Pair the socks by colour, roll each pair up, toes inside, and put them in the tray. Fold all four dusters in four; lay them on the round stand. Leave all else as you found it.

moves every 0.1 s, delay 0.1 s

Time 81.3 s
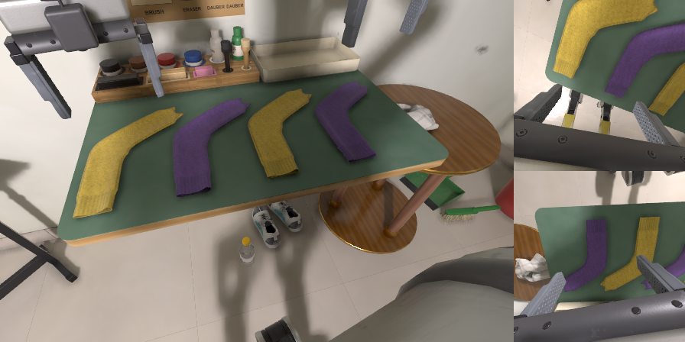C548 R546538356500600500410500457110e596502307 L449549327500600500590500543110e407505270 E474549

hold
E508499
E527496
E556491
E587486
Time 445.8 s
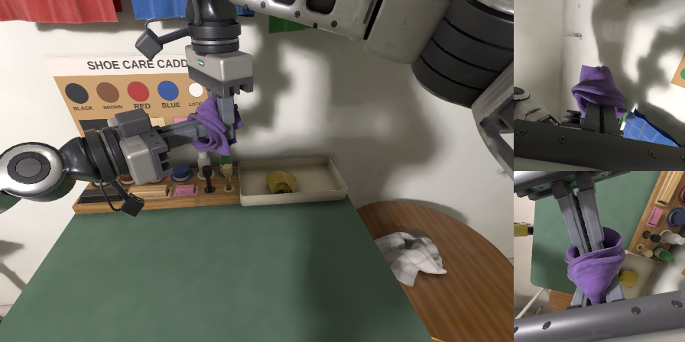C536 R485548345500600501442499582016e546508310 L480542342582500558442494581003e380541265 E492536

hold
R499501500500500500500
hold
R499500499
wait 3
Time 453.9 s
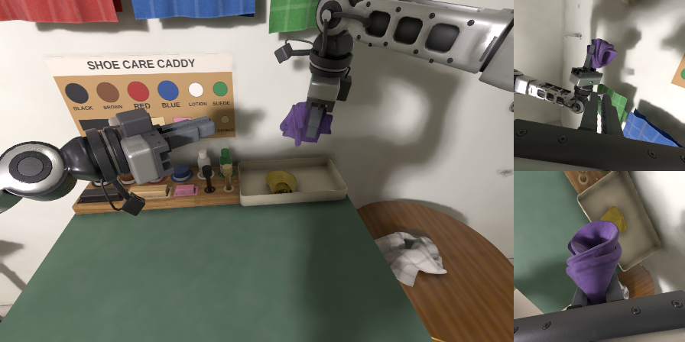C536 R528561370494599515529487595015e578515308 L481542342582500558442494581007e380541265 E492536

R513513511503517502500
R513514510502517502500
R513515510502516502500
R512514510502516502500
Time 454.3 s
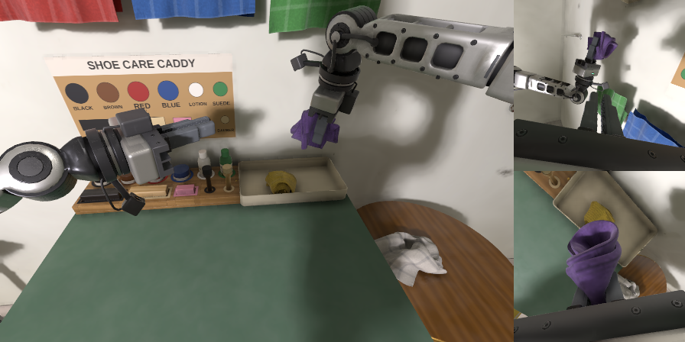C536 R535568375496598521554485583015e582519307 L481542342582500558442494581007e380541265 E492536

R511514510502516502500
R510515510503516502500
R510515510503517502500
R510515510503517501500
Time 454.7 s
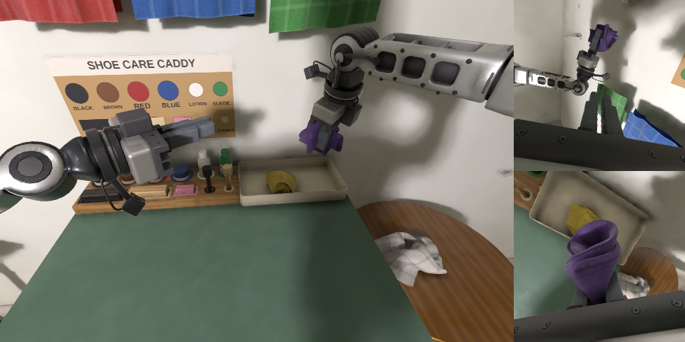C536 R539573378498597525571484569015e583521307 L481542342582500558442494581007e380541265 E492536

R510516510503516500500
R509518510504515499500
R509520512504516498500
R508522512504516497500
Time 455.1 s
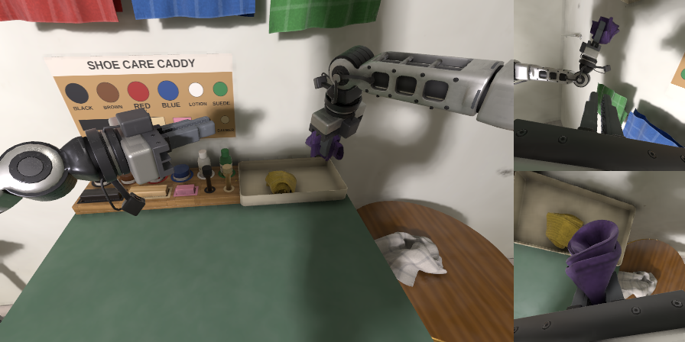C536 R544582384506595530586480546015e581525308 L481542342582500558442494581007e380541265 E492536

R507524512504516497500
R507525512504516498500
R507526513504516498500
R506527513504516497500
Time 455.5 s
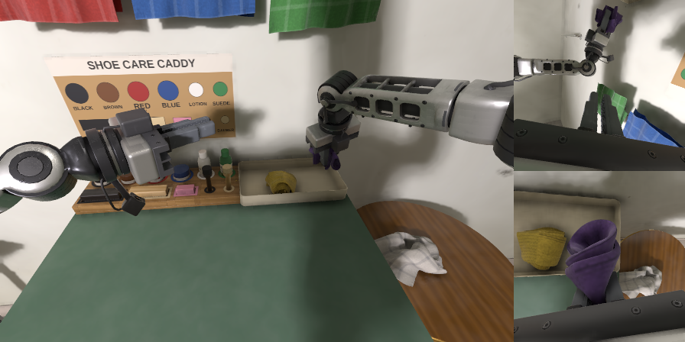C536 R547593389517593532594475523015e575530311 L481542342582500558442494581007e380541265 E492536

R505527512504515497505
R505525511504514498500
R504520509503512499500
R502514506502508499500
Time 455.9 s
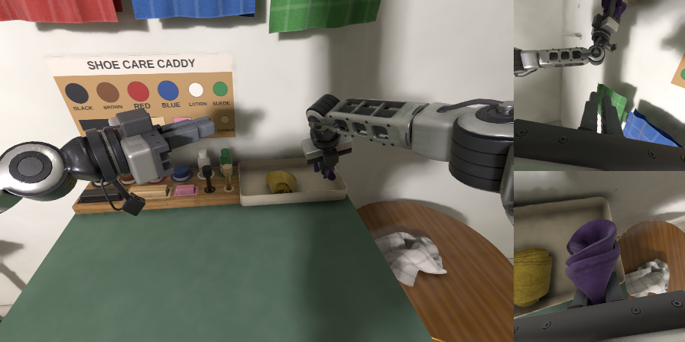C536 R549603393526591532596471504015e568535313 L481542342582500558442494581007e380541265 E492536

R501507503502504499500
hold
R500500500
hold
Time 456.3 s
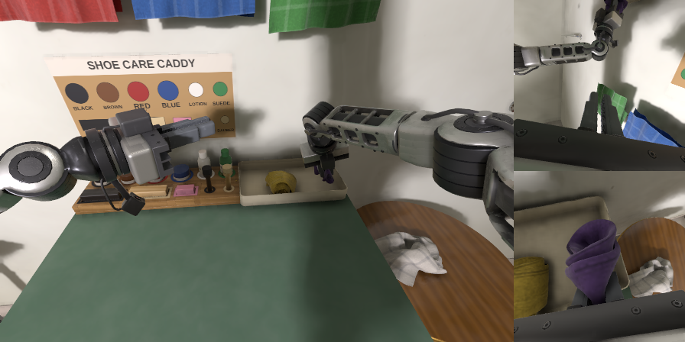C536 R549605394528590532595470499015e564538313 L481542342582500558442494581007e380541265 E492536

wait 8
R500502500
R500504501
R499507501
R499509501500501500500
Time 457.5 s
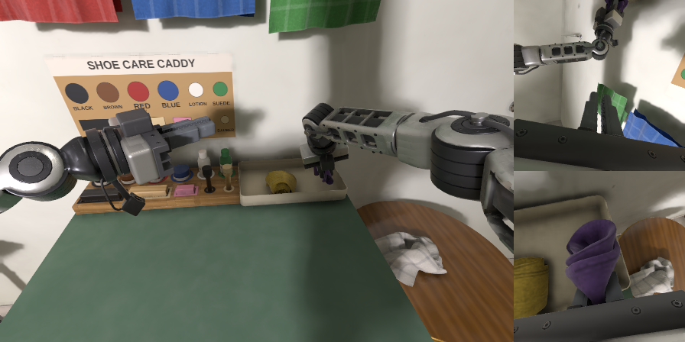C536 R549607395528590532595470499015e563539313 L481542342582500558442494581007e380541265 E492536

R498510501
R498510501
R496511500
R496510500
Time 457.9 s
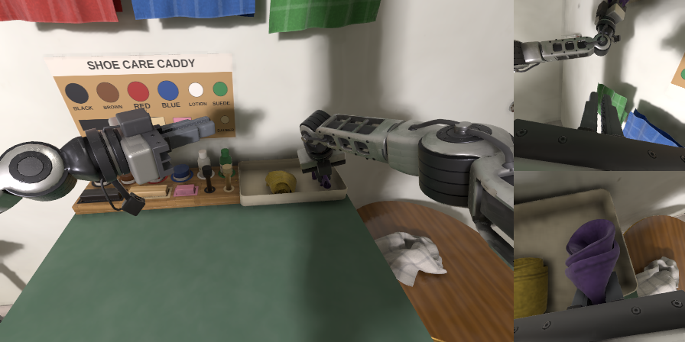C536 R548612395529590532595470499015e560543314 L481542342582500558442494581007e380541265 E492536

R494508501
R492507501
R491506500
R491504500
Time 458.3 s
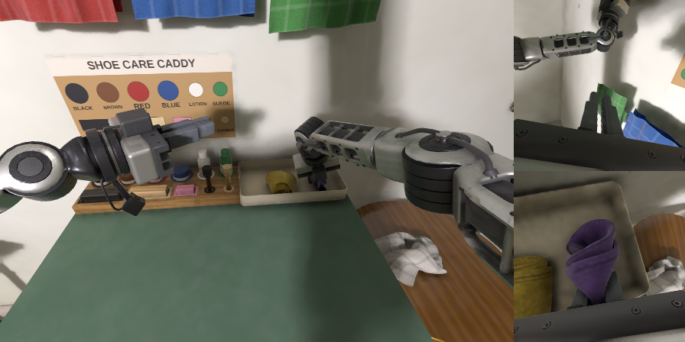C536 R545615395529590532595470499015e555545313 L481542342582500558442494581007e380541265 E492536

R493503500499501500500
R495502499
R497501499
hold
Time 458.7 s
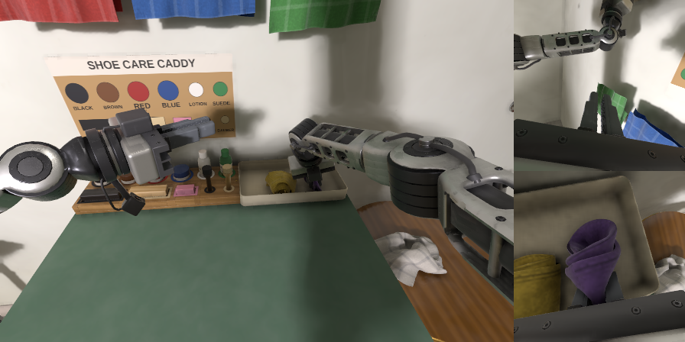C536 R542616395529591531595470498015e552546313 L481542342582500558442494581007e380541265 E492536

hold
hold
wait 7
R500497500501500500540
R500495500501500501540
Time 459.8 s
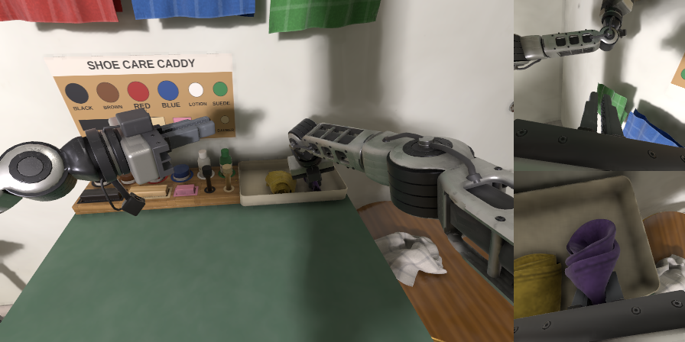C536 R542616395529591531595470499015e552546313 L481542342582500558442494581007e380541265 E492536

R501494500501500501540
R501495500500500500516
R500495500
R500495500500500500500
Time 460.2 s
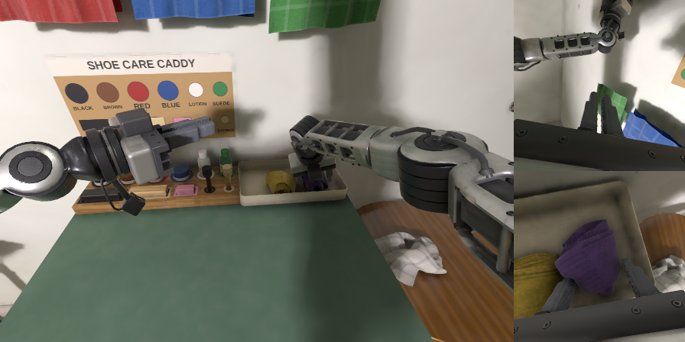C536 R542613395528590532596471499070e555544314 L481542342582500558442494581007e380541265 E492536

hold
R500499500
hold
hold
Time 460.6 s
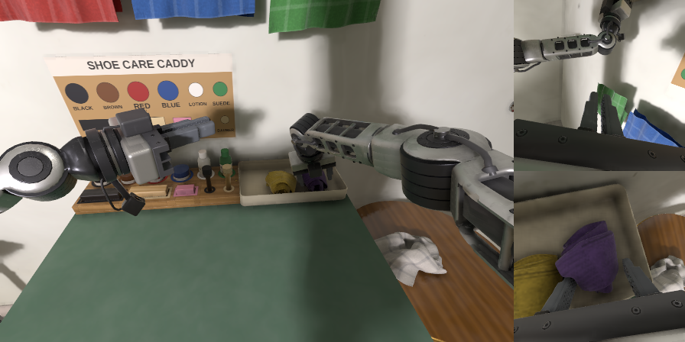C536 R542612395528590532596471499070e555543314 L481542342582500558442494581007e380541265 E492536

hold
R500498495
R499495491
R498490488
R496486486e518482499
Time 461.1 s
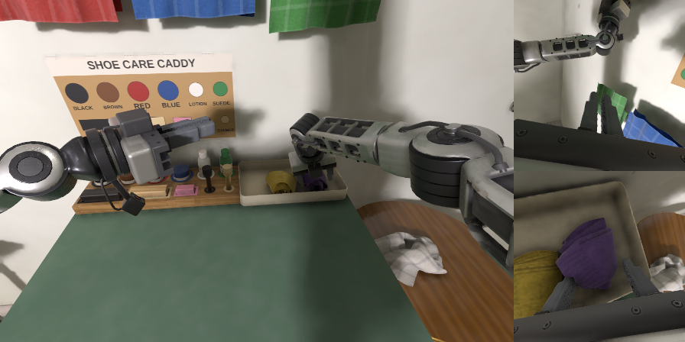C536 R542611392528590532596471499070e561540314 L481542342582500558442494581007e380541265 E492536

R495483485
R494480487
R496480487500500502500
R499480486501499504500
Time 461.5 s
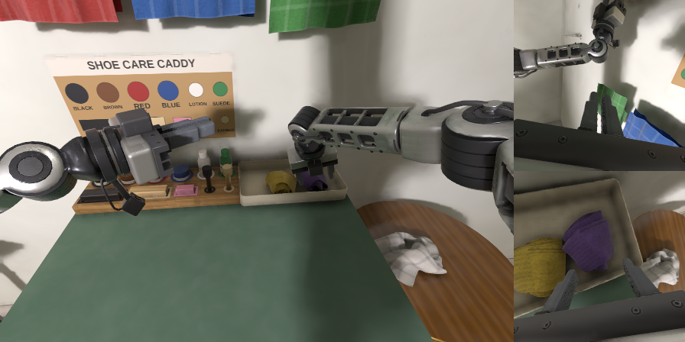C536 R540604387528590532596471499070e565534313 L481542342582500558442494582007e380541265 E492536

R501482484501498506500
R502483483501498507500
R503485481501497507500
R503486480502497507500
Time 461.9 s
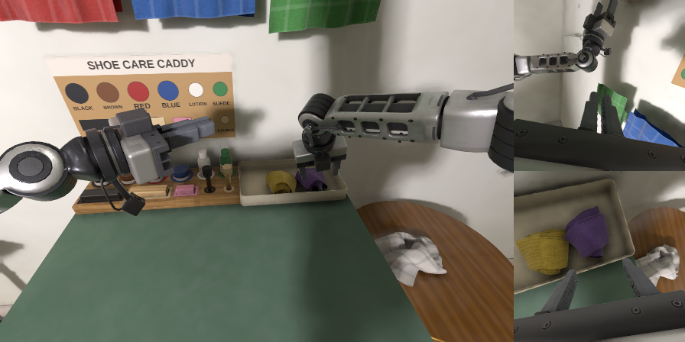C536 R540596380520592535598478500070e577528310 L481542342582500558442494582007e380541265 E492536

R503487481501498506500
R503489482501498505500
R503492485501499504500
R503495490501499503500
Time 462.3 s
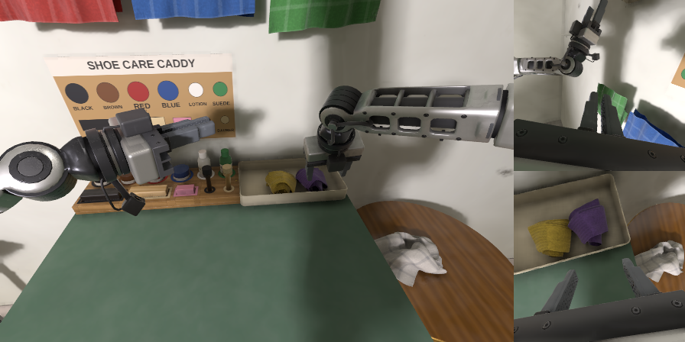C536 R541590371509592538599488504070e591525303 L481542342582500558442494582007e380541265 E492536

R501498495500499502500
hold
hold
hold
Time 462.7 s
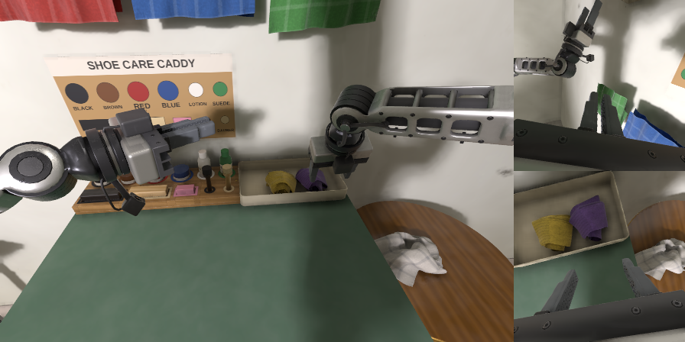C536 R542589369507592539599491505070e593525302 L481542342582500558442494581007e380541265 E492536

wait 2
E502491
E507467
E512437
E517414
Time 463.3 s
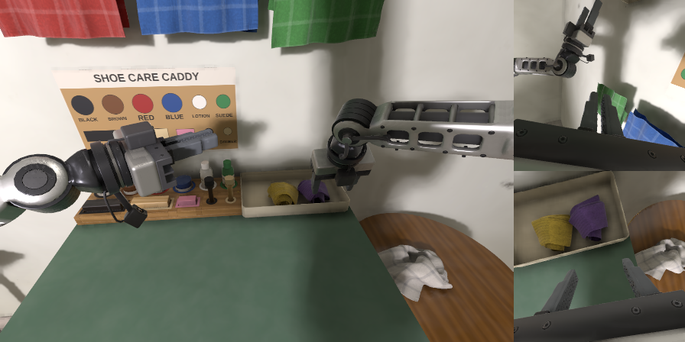C529 R545591367508592538600491502070e594528299 L483544342583500556444494583007e381544267 E493530

E517411
E513430
hold
hold
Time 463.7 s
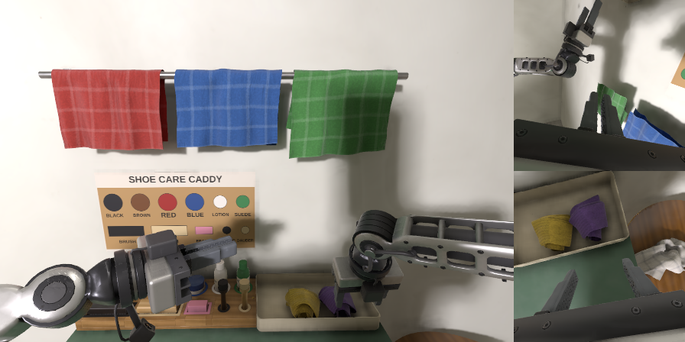C511 R554598363510592538599491496070e598534292 L490551341586500550450494586007e383551273 E497511

hold
hold
hold
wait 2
E498509
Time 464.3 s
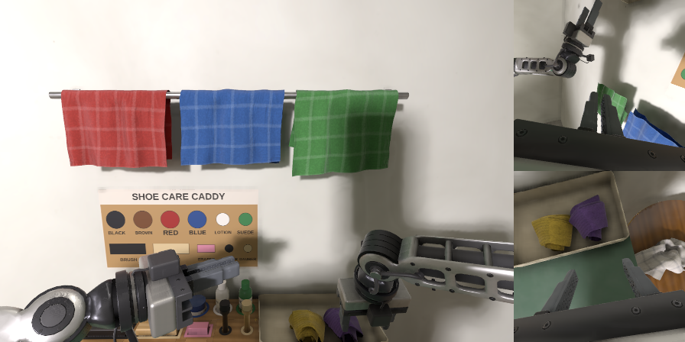C510 R554599363510592538599491496070e598535292 L491552342587500550450494586007e383551274 E497510

E492533
E484564
E477588
E476592
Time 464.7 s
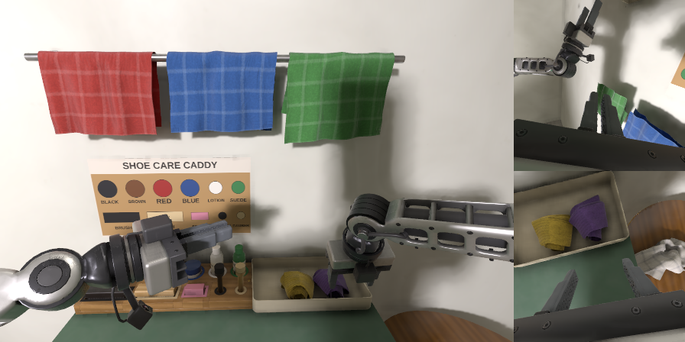C519 R549595365509592538600491500070e596531296 L486548341584500554446494584007e382547269 E495519

E481574
hold
hold
hold
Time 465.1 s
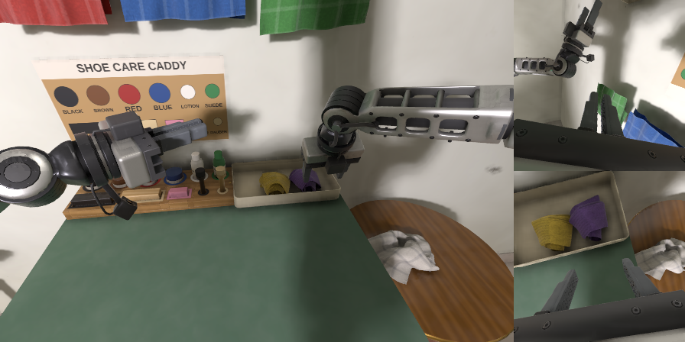C536 R537589370506592539599491508070e590525305 L477542342580500560440494580007e379541261 E490537

hold
hold
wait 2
R508500498499500500474
R516500497498500500500
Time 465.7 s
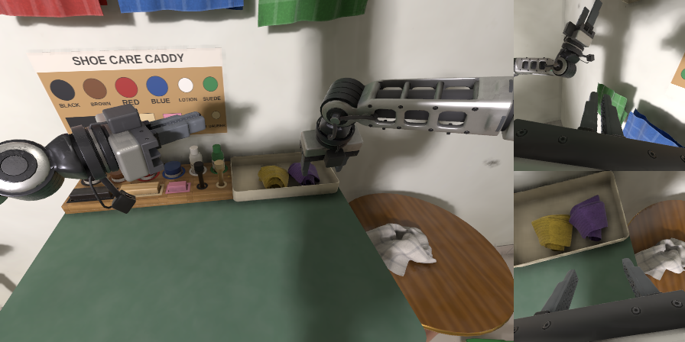C537 R537589370506592539599491508070e591525305 L477542342580500560440494580007e379541261 E490537

R525500495497500501500
R531501494496500501500
R536502493496500501500e522498483
R538503492495499501500e522500482
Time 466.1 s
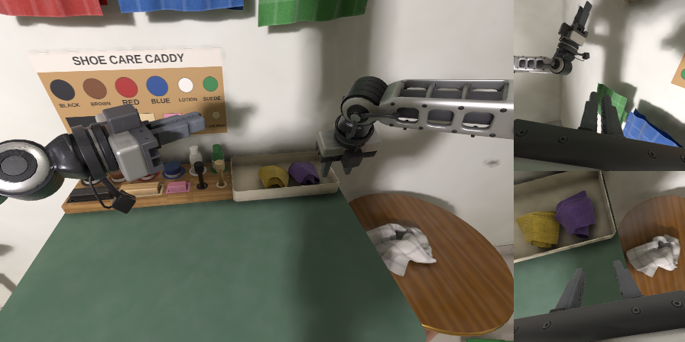C537 R549589368505594534599492509044e599525299 L477542342580500560440494580007e379541261 E490537

R539503491495499502500e522503481
R539504491494500502500
R538505490494500501500 L500500500
R537506490494499501500
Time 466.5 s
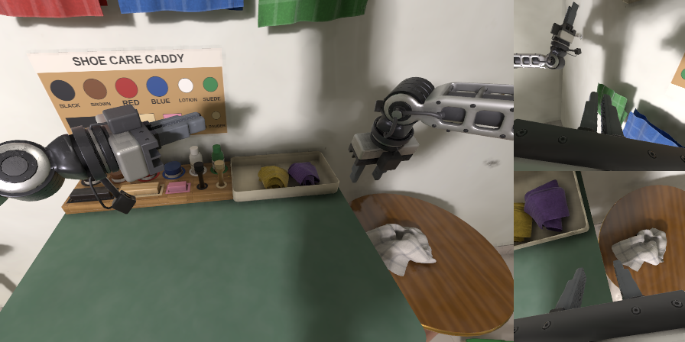C537 R564590365502596528599495510044e606526293 L477542342580500560440494580007e379541261 E490537

R537508489494499501500
R537509488493499502500
R535512487492500502500
R533516486492500501500
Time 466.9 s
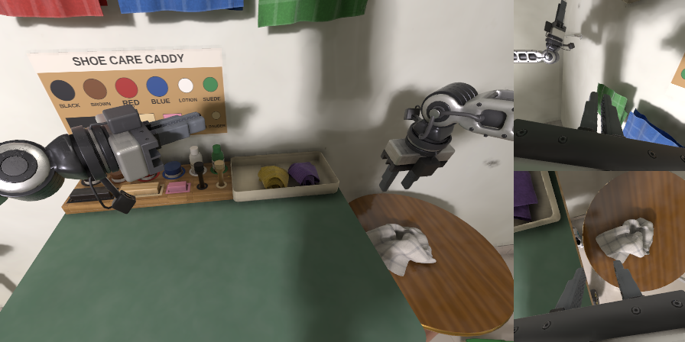C537 R580594360499598518599498512044e612529286 L477542342580500560440494580007e379541261 E490537

R528523487493500500500
R523528489495500499500
R519533490495500499500
R516535491495500499500
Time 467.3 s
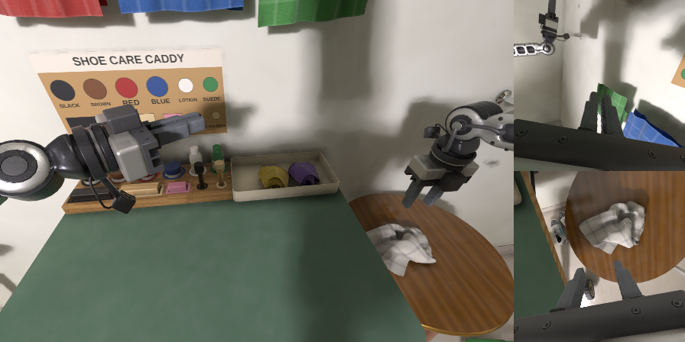C537 R592603354499600508599500512044e615532283 L477542342580500560440494580007e379541261 E490537

R512537492495500499500
R508538492496500499500
R505538494497500499500e493508508
R503538495
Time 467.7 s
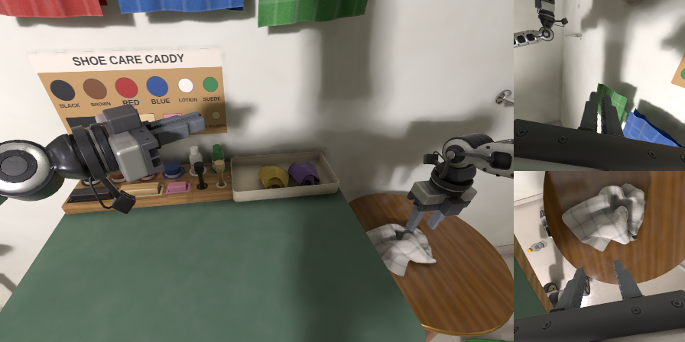C537 R598621350500600500599500512044e612537286 L477542342580500560440494580007e379541261 E490537

R501538496
R501539496
R500537497
R500535498
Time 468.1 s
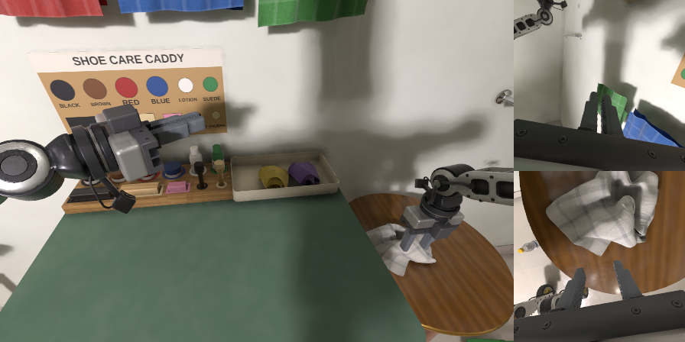C537 R599636348500600499599500512044e609542289 L477542342580500560440494580007e379541261 E490537

R499528498
R499519499
R500509500
R500503500
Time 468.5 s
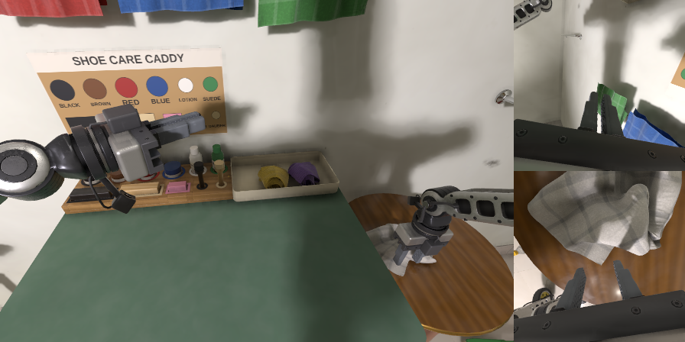C537 R599648347500600499599500512044e605548292 L477542342580500560440494579007e379541261 E490537

hold
hold
R500503500
R500506501
R499511501
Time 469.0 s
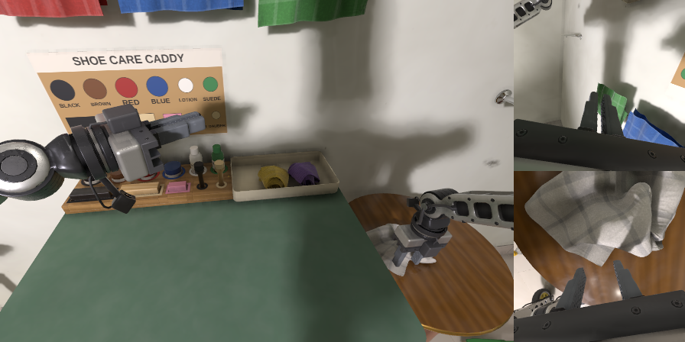C537 R599650347500600500599500512044e605549292 L477542342580500560440494580007e379541261 E490537

R499514500
R499515500501500500500
R499514501
R500511500
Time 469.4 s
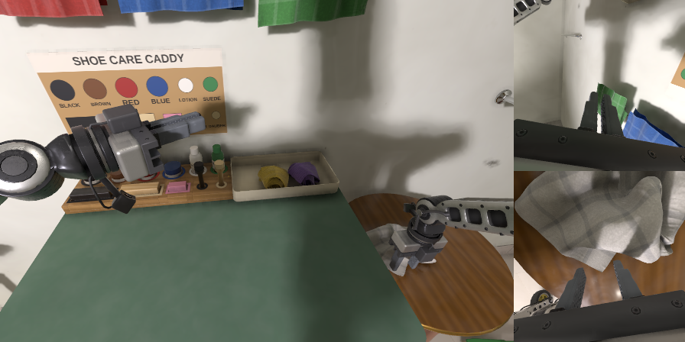C537 R598655347500600500599500512044e602553293 L477542342580500560440494580007e379541261 E490537

R500508500
R500505500
hold
hold
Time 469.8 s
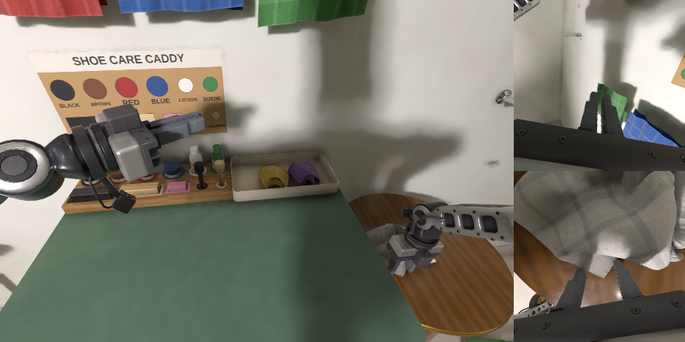C537 R598659348500600500599500512044e600556294 L477542342580500560440494580007e379541261 E490537

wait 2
R500501500
R500502500
R500503500
R500503500
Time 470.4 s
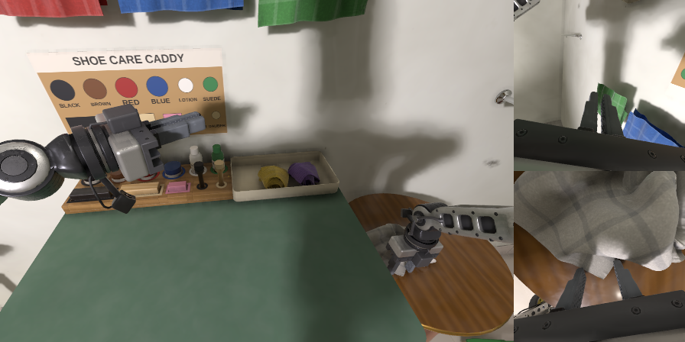C537 R598660348500600500599500512044e600556294 L477542342580500560440494580007e379541261 E490537

R500503500
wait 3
R500503500
hold
R500502499
hold
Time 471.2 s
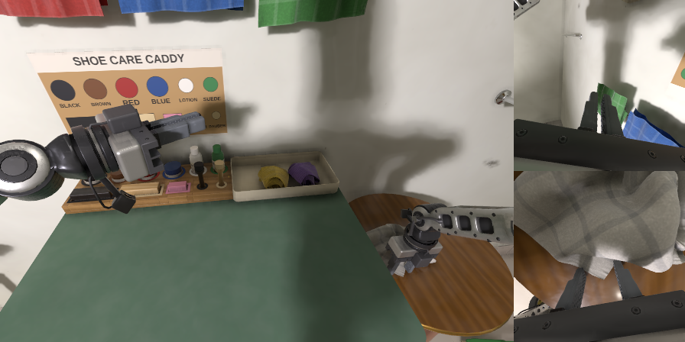C537 R598660348500600500599500511044e600557294 L477542342580500560440494580007e379541261 E490537

hold
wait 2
R500503499500499500495
hold
R500502499499500500495
